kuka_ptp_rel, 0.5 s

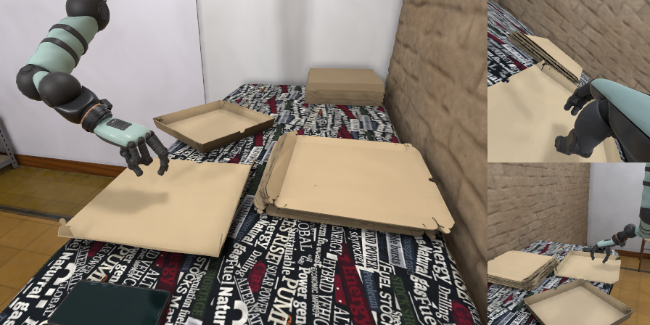R joints 89 -1 69 -73 -37 -28, 237 -243 64, 22 1 -97, 97 4 22, 46, tips 15 16 124, 23 78 125, 5 77 125, -11 40 66, -27 38 59. Torso joints 428. Base. Camera 599 -755 392, -24 85 -48, 97 25 -3

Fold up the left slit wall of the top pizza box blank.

PTP_REL {A1 -0.30, A2 0.02, A3 0.02, A4 0.19, A5 0.15, A6 0.11}
GRIP(46.8)
SET_base({forward -100.6, left 0.0, turn_left 0.11})
